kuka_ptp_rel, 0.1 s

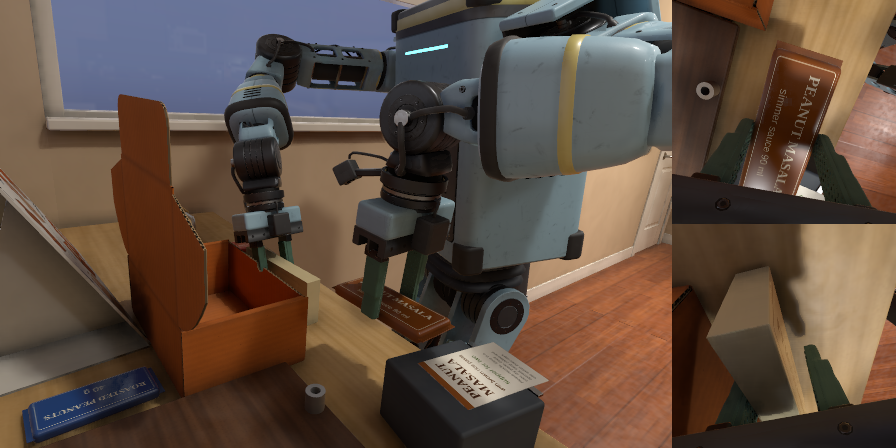R joints 99 0 -124 87 110 -42 137, 360 80 35, -14 27 -95, -89 -46 0, 38. L joints 67 85 -76 140 78 -77 -8, 258 334 123, 4 -8 -100, -89 -46 0, 57. Torso joints 521. Base. Camera 444 745 346, -25 -92 -29, -97 24 7

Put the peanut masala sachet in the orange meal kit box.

R: PTP_REL {A1 -0.16, A2 0.07, A3 0.21, A4 -0.46, A5 0.18, A6 -0.34, A7 -0.50}
R: GRIP(18.5)
L: GRIP(51.1)
